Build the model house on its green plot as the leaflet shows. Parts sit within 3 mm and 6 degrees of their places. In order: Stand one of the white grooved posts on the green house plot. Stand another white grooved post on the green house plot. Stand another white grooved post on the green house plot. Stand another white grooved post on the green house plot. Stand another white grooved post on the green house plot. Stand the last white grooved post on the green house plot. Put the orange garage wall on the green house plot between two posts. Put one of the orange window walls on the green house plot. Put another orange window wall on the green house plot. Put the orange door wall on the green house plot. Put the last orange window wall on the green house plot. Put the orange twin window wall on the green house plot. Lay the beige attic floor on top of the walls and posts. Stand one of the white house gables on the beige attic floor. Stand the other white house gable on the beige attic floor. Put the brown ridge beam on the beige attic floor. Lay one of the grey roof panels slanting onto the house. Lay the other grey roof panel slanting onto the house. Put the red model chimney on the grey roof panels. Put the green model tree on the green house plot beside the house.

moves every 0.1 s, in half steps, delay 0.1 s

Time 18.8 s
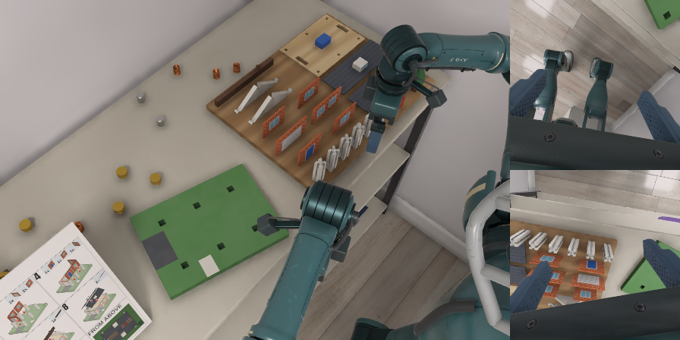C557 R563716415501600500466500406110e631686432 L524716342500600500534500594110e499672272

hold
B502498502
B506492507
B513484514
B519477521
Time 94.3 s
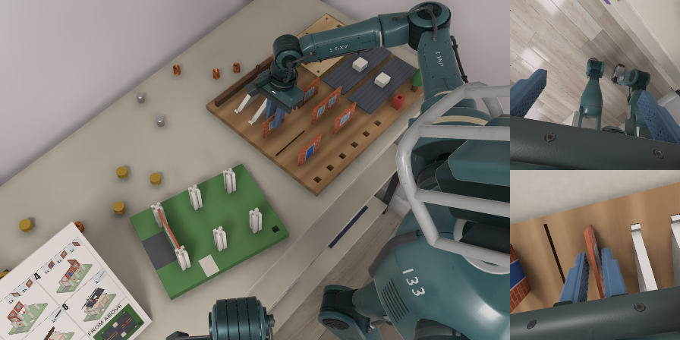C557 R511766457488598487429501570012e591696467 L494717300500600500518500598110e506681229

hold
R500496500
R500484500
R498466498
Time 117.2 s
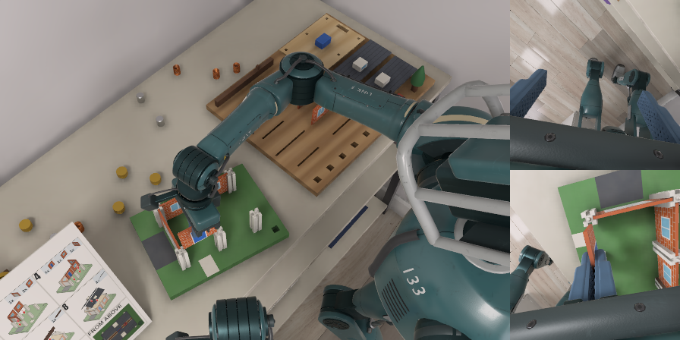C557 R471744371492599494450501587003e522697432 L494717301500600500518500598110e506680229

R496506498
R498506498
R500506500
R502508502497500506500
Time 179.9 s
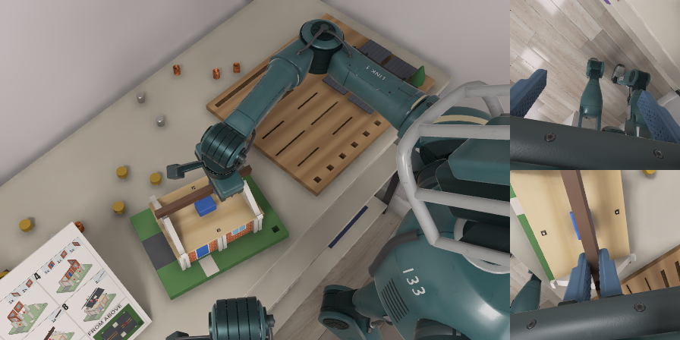C557 R480736393488597521451476584011e531686443 L494717300500600500518500598110e506681229

hold
hold
R498510502500502500500
R496520502500502498500
R496520502
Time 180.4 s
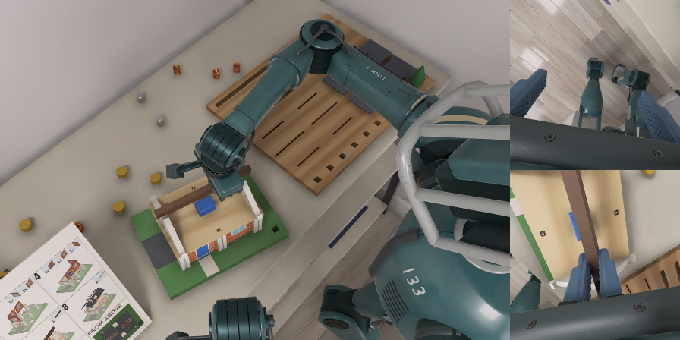C557 R480737394488597521452476584011e531686443 L494717300500600500518500598110e506681229

R498514500
R500508500
R502506500
R502504498
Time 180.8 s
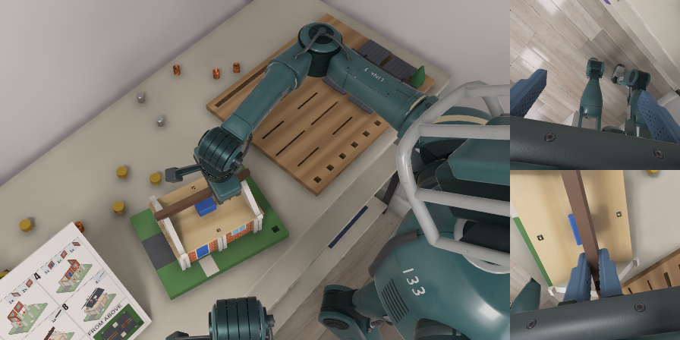C557 R480740394489597521452477585011e530688443 L494717300500600500518500598110e506681229

R504504496498500498500
R502504498489500493500
R500506500479500488500
R498504502473500484500
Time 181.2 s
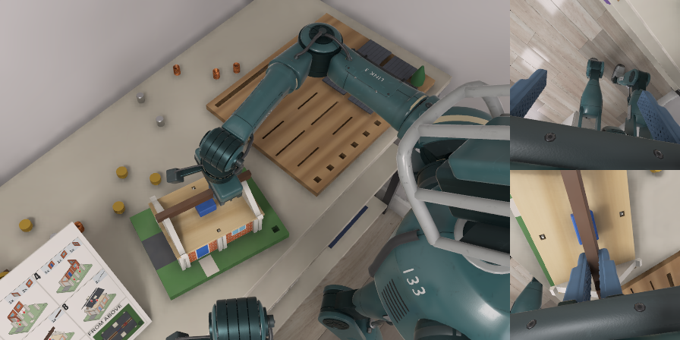C557 R480741393491598518452480585011e531689443 L494717300500600500518500598110e506681229

R498504504471500484500
R498502504481500492500
hold
hold
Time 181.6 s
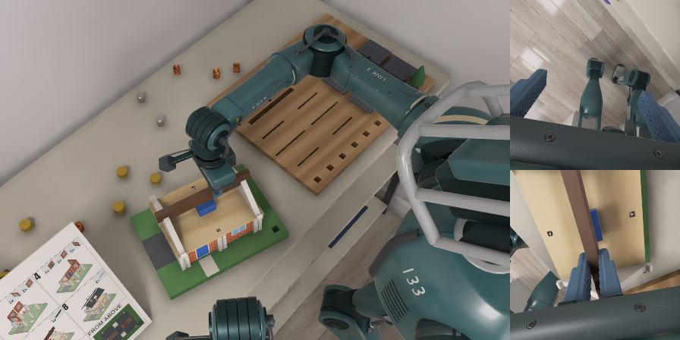C557 R480742394501600500451501587011e533692446 L494717301500600500518500598110e506681229

hold
hold
R500504500
R500506500
R500510500500500498500
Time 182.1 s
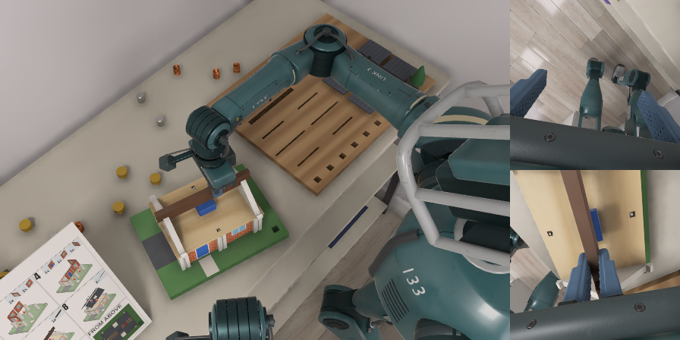C557 R480742394500600500451500587011e533692446 L494717300500600500518500598110e506681229

R500510500
R500508500
R500504500500502500515
R500502500
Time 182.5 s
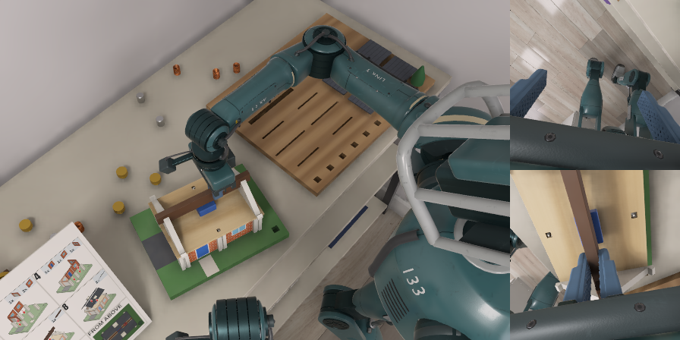C557 R480744394501600500451501587011e533693446 L494717300500600500518500598110e506681229

R500502500500500500500
hold
R500498500
R500482500
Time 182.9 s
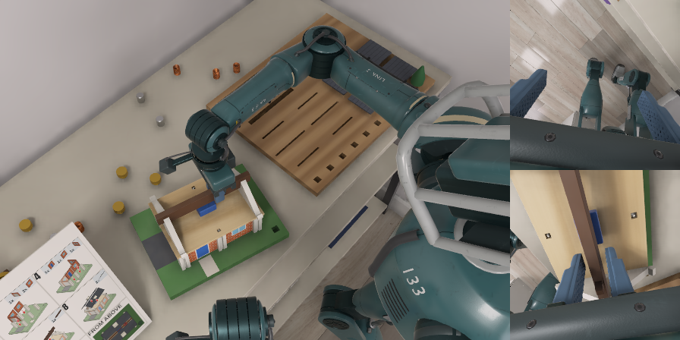C557 R480744394501600500451501587026e533693446 L494717300500600500518500598110e506681229

R500462504500500500517
R511438515500498502500
R525426534498498502500
R545446559496496502500
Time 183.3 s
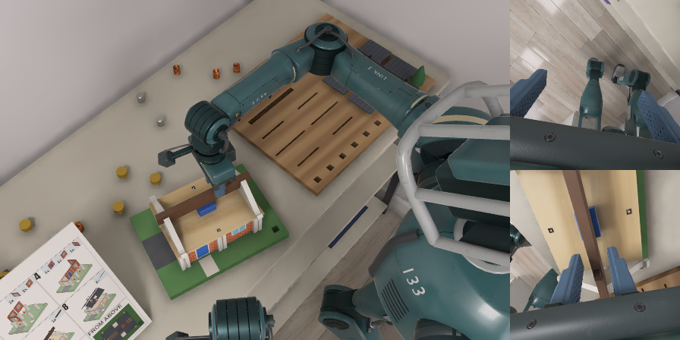C557 R481737395501600500450501587035e534690447 L494717300500600500518500598110e506681229

R563482579496494502500
R569510589498494504500
R569522589498494504500
R569526587498494502500
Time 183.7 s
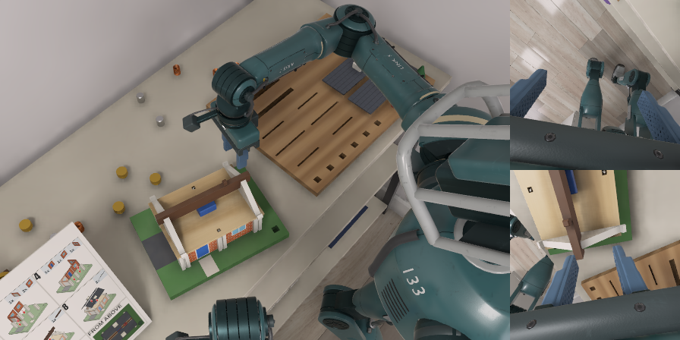C557 R492731410498600498447501585043e550689458 L494717301500600500518500598110e506681229

R569528589498494502500
R569528589498494504500
R571528588498494504500
R571526588498494502500
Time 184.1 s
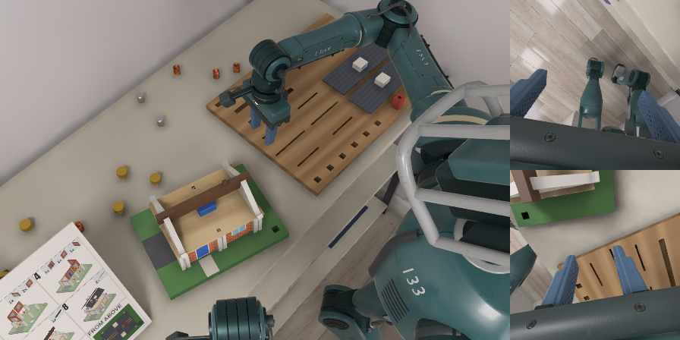C557 R507737429495600496444501583043e574692466 L494717301500600500518500598110e506681229

R569526589498494502500
R569526589496494502500
R571528588496494504500e599500486
R571528588498494504500e591502483
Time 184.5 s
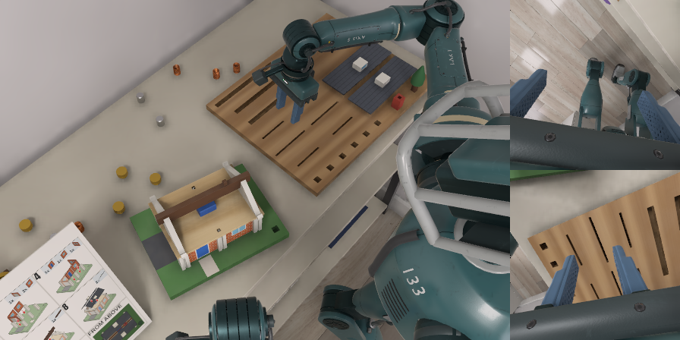C557 R523743449492599493440501580043e603692466 L494717300500600500518500598110e506681229

R571526588498494504500e579504480
R569526589498494502500
R571528588498494502500
R571528586498494502500
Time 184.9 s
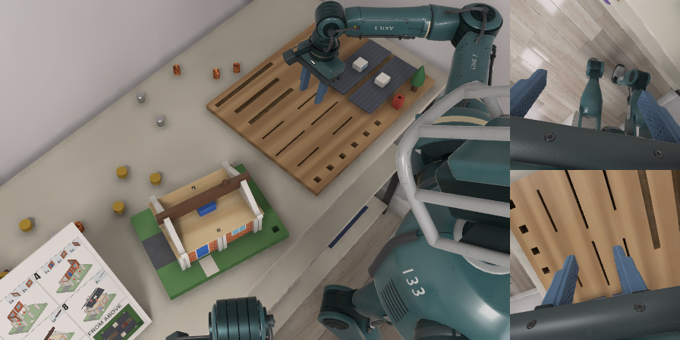C557 R537749468490599490436501577043e618693461 L494716301500600500518500598110e506681229

R571526586498494504500
R571526586498494504500e531504485
R571526588498494502500e519508490
R569526587498494502500e510508497
